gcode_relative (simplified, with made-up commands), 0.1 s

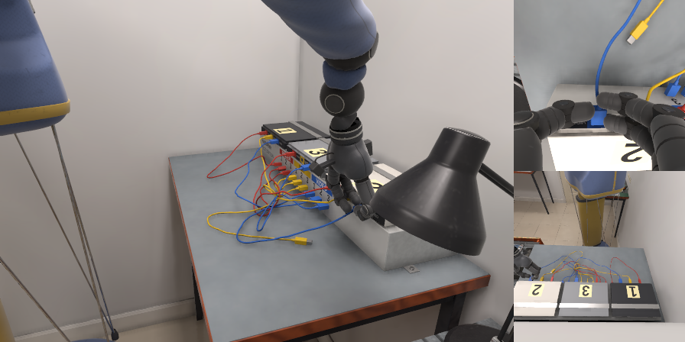R 512 -717 111, 29 -3 -96, 44 89 10, 6, tips 0 -17 160, 15 6 162, -15 16 162. Camera -111 -1038 464, 66 66 -36, 70 -71 -1

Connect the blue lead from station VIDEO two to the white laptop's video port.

G91 G1 X-0.2 Y1.4 Z2.4 A0.0 B0.0 C0.0 S0.0
M100 (thumb) 0.0 -15.0 9.0
M100 (index) 0.0 19.0 7.0
M100 (middle) 0.0 15.0 6.1
